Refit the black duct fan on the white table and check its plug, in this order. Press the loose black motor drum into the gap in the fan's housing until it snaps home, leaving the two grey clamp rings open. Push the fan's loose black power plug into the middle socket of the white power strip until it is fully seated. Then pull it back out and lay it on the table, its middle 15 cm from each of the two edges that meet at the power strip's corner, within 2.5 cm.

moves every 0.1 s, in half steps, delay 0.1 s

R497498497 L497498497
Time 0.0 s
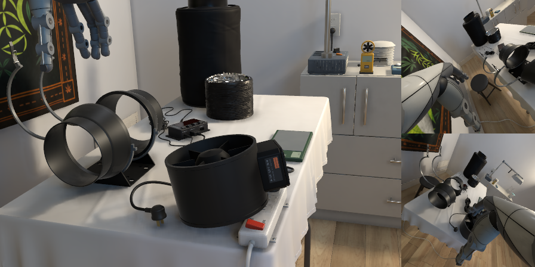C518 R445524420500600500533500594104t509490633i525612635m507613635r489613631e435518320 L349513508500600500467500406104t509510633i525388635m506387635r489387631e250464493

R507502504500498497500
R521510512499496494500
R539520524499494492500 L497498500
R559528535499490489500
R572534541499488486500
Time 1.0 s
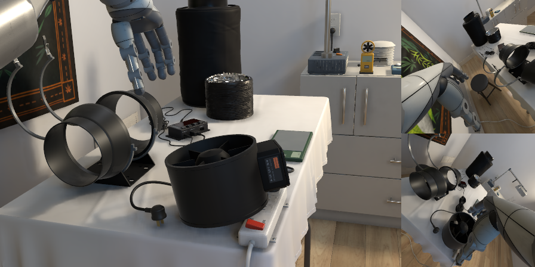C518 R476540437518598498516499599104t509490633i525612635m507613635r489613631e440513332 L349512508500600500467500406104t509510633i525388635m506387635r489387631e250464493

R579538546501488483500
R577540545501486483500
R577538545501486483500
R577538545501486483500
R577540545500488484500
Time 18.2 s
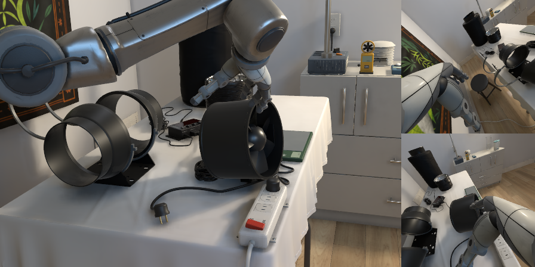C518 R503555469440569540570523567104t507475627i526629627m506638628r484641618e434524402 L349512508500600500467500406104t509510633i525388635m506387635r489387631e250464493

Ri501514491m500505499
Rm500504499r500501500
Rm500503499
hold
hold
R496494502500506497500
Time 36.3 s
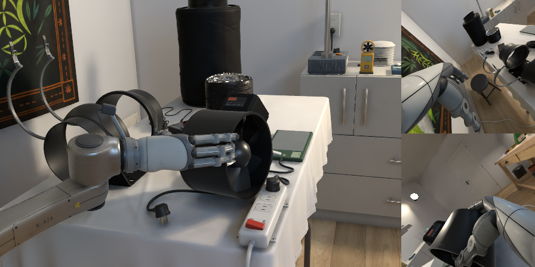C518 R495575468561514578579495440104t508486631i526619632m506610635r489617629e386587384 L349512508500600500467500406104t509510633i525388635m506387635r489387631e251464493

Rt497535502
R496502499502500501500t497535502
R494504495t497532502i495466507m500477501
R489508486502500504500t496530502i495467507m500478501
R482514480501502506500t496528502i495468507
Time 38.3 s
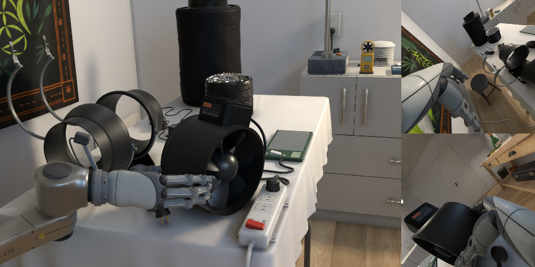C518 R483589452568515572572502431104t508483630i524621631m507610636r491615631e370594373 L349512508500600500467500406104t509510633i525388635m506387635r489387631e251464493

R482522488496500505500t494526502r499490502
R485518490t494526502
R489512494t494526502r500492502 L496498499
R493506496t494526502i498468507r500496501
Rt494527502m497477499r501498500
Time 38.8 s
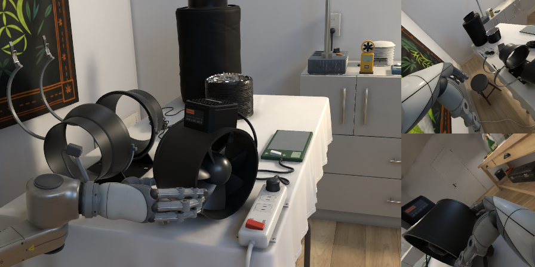C518 R480593450569516571571502430104t508483630i525619632m510611637r489609633e367595371 L349512508500600500467500406104t509510633i525388635m506387635r489387631e250464493

Rt494527502r501499500
Rt494527502m497476499
R498498499500500500500t494527502
Rt494527502i498468507m496477499
Rt495527503m496476499
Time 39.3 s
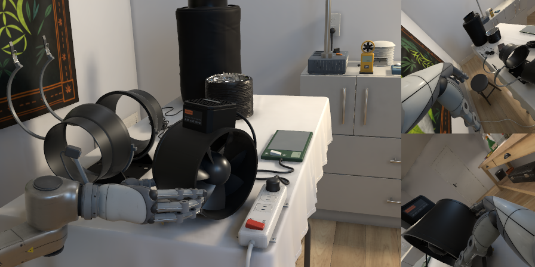C518 R480593449569515571571501430104t508482630i525618632m509611637r489609632e368595371 L349512508500600500467500406104t509510633i525388635m506387635r489387631e250464493

Rt495527503m497475499
Rt496516503i499482506m498485500
R496500502499500504500t499503501i500498501m500498500r500501500
R497502503t500501500i500502499m500502499
R497502503499500504500t500500499i500503499m500502499r500502500
Ri500502499
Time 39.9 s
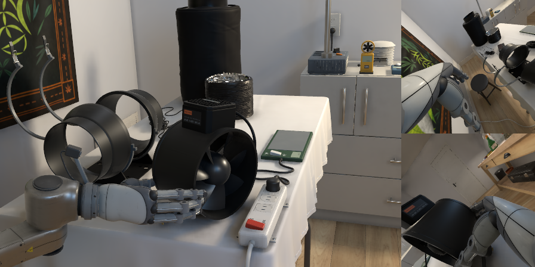C518 R479593449569517571571502430104t507480629i525619632m510612636r489609633e367595371 L349512508500600500467500406104t509510633i525388635m506387635r489387631e250464493

Rt500500499i499502499m499500499r500502499
Rt500497498i499506497m499503498r500505497
Rt500495497i499511493m498509494r500509495
Rt499494497i500511491m497511492r500512493
Rt499493497i501510491m498514489r499513492
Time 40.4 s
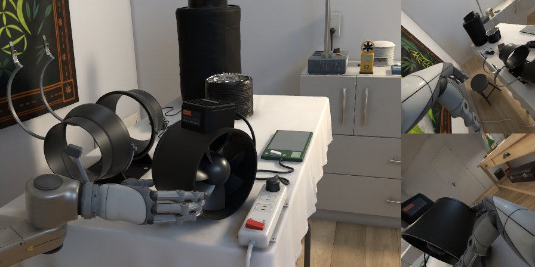C518 R479594450568518571571503430104t507477626i524626629m508619632r489617629e367595372 L349512508500600500467500406104t509510633i525388635m506387635r489387631e250464493

Ri501503494 L497498497
Ri500500498m500506496r500508494
hold
hold
hold
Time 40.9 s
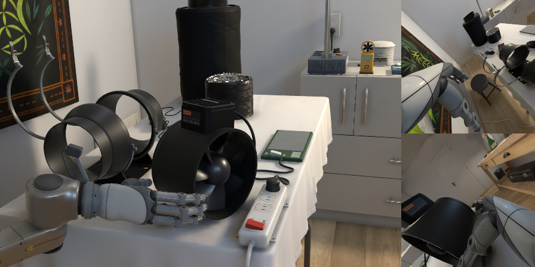C518 R480594450568518571572503430104t507473625i525631622m507631623r489630619e367595372 L349512508500600500467500406104t509510633i525388635m506387635r489387631e250464493

Rt500498499
hold
hold
R500496500
hold
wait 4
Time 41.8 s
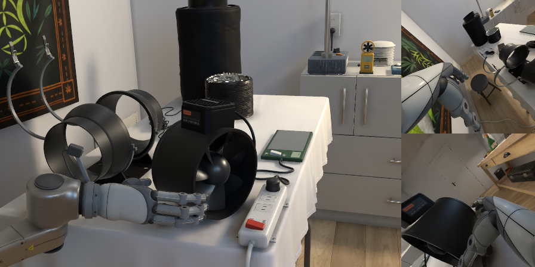C518 R480594450568518571572503430104t506470624i525631622m507631623r489631619e367595372 L349512508500600500467500406104t509510633i525388635m506387635r489387631e250464493

R497498500
hold
R497486497497500503500
R494474495492502506500
R488466496488502508500
R488464496487502510500
R491462495486502511500e507496514
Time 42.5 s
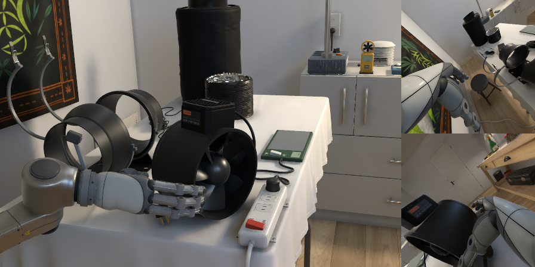C518 R478588449568527569571502429104t506470624i525631622m507631623r489631619e365594375 L349512508500600500467500406104t509510633i525388635m506387635r489387631e250464493

R494462495486502511500e527494502
R497462497484498513500e542492493
R500462500482492516500e553490492
R503460503479488519500e557486503
R505458504477488522500e556482517
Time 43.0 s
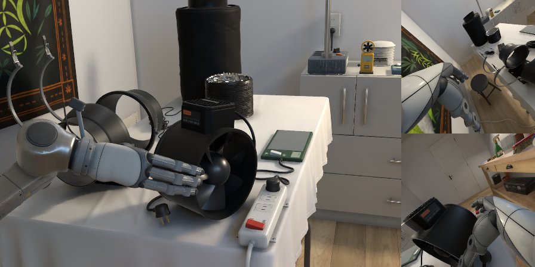C518 R478580449560546565574501432104t506470624i525631622m507631623r489631619e375592374 L349512508500600500467500406104t509510633i525388635m506387635r489387631e250464493

R505456504474486523500
R506456502474484523500
R507458504474486523500
R506458505474486523500
R506458505475486524500
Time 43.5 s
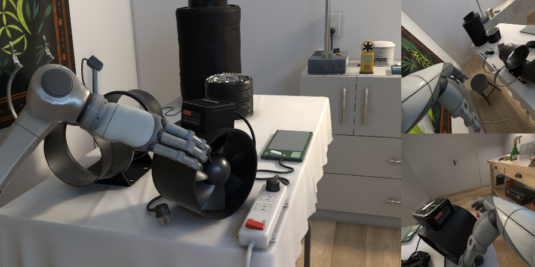C518 R479570450539571558582502442104t506470624i525631622m507631623r489631619e390585382 L349512508500600500467500406104t509510633i525388635m506387635r489387631e250464493

R506456505477484522500
R507456504475484521500
R509458505477484522500e563446533
R517464504486478517500e554454519
R524468502497470510500
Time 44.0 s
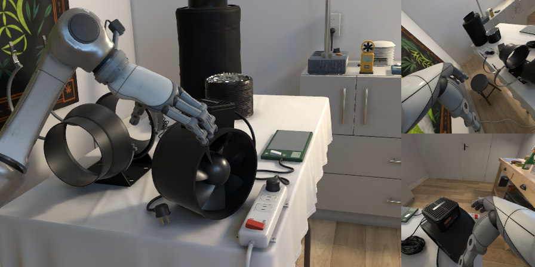C518 R481561451515587547589509456104t506470624i525631622m507631623r489631619e405573390 L349512508500600500467500406104t509510633i525388635m506387635r489387631e250464493

R530474501503466505500
R533476498507466504500
R534478499510466503500
R533480501512466502500
R533480501512466502500
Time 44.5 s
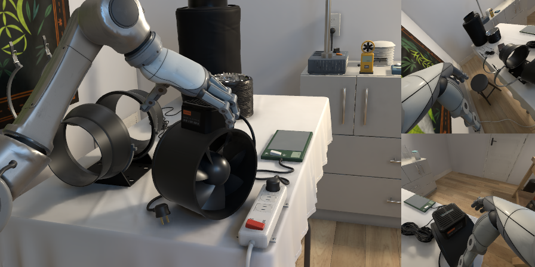C518 R490555452494584553598515487104t506470624i525631622m507631623r489631619e414567387 L349512508500600500467500406104t509510633i525388635m506387635r489387631e250464493

R534478499512466502500
R533480501512466502500
R532482502512468502500
R530486504512468502500
R526496506512468502500
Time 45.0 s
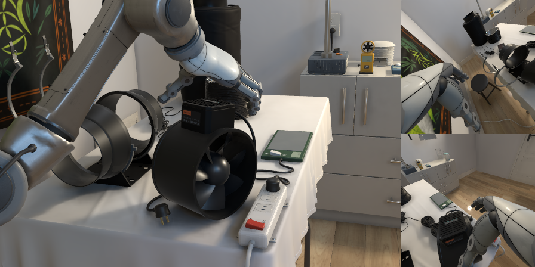C518 R498551454474579555596517521104t506470624i525631622m507631623r489631619e423558384 L349512508500600500467500406104t509510633i525388635m506387635r489387631e250464493

R522504511512468502500
R520506514512468502500
R520508514512468502500
R518508512512466502500
R518508512512468502500
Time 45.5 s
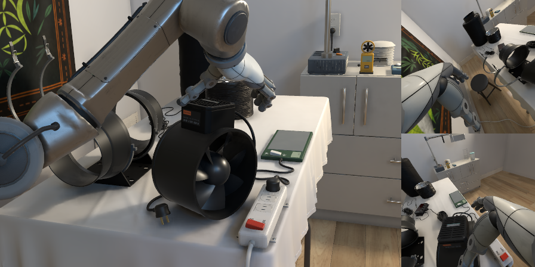C518 R503553457454573551584516552104t506470624i525631622m507631623r489631619e430547385 L349512508500600500467500406104t509510633i525388635m506387635r489387631e250464493

R518508512509470502500
R514508511507476501500
R509504508507482501500
R504502501
hold
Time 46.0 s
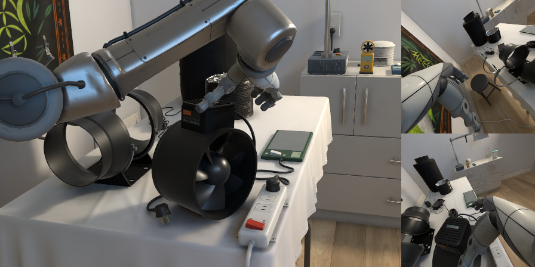C518 R506555460443568545571513570104t506470624i525631622m507631623r489631619e436531389 L349512508500600500467500406104t509510633i525388635m506387635r489387631e250464493

L497498497
hold
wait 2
Ri500500501
R496496499t500503502i500496504m499498502r499500501
Rt501510505i500489509m499492506r499496504
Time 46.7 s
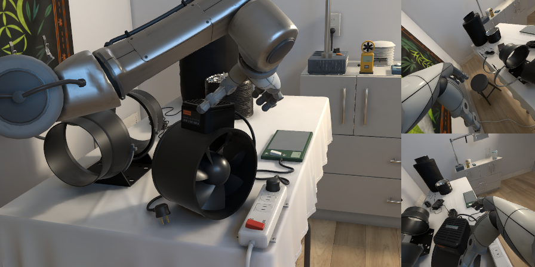C518 R507555460443569545571513569104t506470624i525631623m507631623r489631619e436532389 L349513508500600500467500406104t509510633i525388635m506387635r489387631e250464493

Rt502515507i500486509m500489508r500490508
Rt502516507i500486508m500488508r500486510
Rm500488507r500491507
Ri500495502r500491505
hold
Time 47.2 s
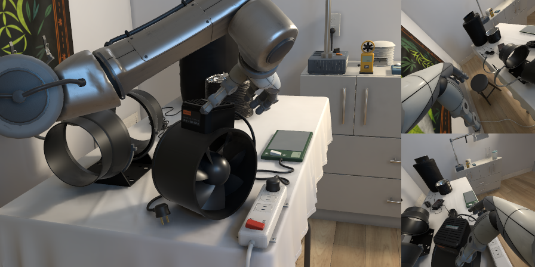C518 R507555460443569545571513569104t509489633i525614634m506615634r489618630e436532389 L349512508500600500467500406104t509510633i525388635m506387635r489387631e250464493

hold
R485504503500498497500
R473512511
R469520516500498497500
R470524517
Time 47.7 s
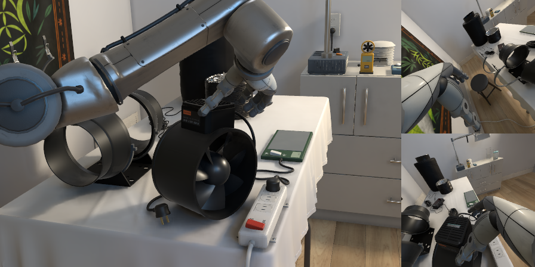C518 R503557461444570545571512570104t509490633i525612635m506613636r489613632e434538389 L349512508500600500467500406104t509510633i525388635m506387635r489387631e250464493

R475524515
R477520512
R484510507
hold
hold
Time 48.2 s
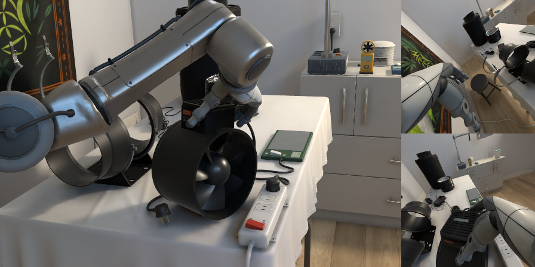C518 R499562465444570544571512570104t509490633i525613634m506612636r489613632e431543389 L349512508500600500467500406104t509510633i525388635m506387635r489387631e250464493

hold
Rt501505501i500494501m500497500r500497500
Rt501507501i500492501m500495500r500495500
Ri500492501
Rt501504500i500493501m500495500r500496500
Rt501503500i500494501m500495500r500496500
Rt501504500i500494500r500496500
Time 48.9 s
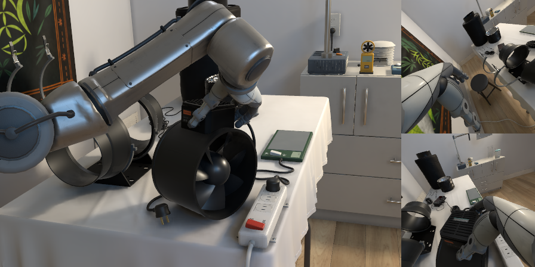C518 R499562465444570544571512570091t510498634i524605635m506606635r489607632e431543389 L349513508500600500467500406104t509510633i525388635m506387635r489387631e250464493

Rt501504500m500495500r500496500
Rt501504500i501496500m500495500r500496500
Rt500499500i501495500m500495500r500496500
Ri501494500m500495500r500495500
Rm500495500r500495500
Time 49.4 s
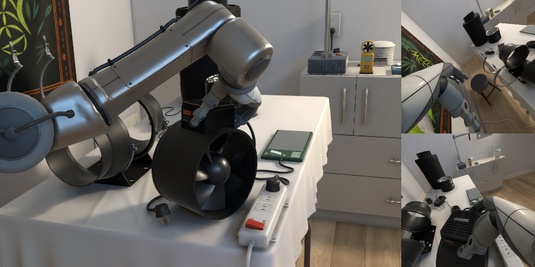C518 R499562465444570544571512570082t510500634i525599635m506599636r489601631e431543389 L349512508500600500467500406104t509510633i525388635m506387635r489387631e250464493

Ri500494500m500501500r500495500
Rt500513501i500492501m500497500r500494500
Rt502532499i499483500m500492499r500496500
Rt503548494i498474498m500486498r500494500
R497496497500500500500t503547493i498472497m500485498
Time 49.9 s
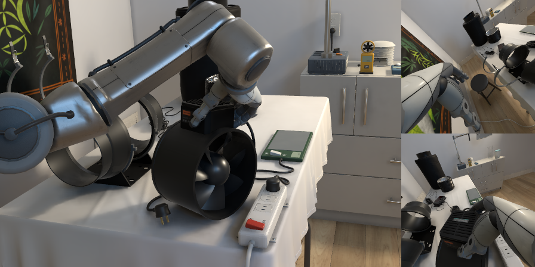C518 R499562465444570545571512570077t511503634i525596635m506597635r489597631e431543389 L349512508500600500467500406104t509510633i525388635m506387635r489387631e250464493

Rt503547493
Rt503546493
Rt503546492
Rt503546492
Rt503546492
R497494500499502502500t503546493
R499490504499506504500t503546493
R502482510496512507500t503546493
R505474517494518513500t504547492i499470497m500483498
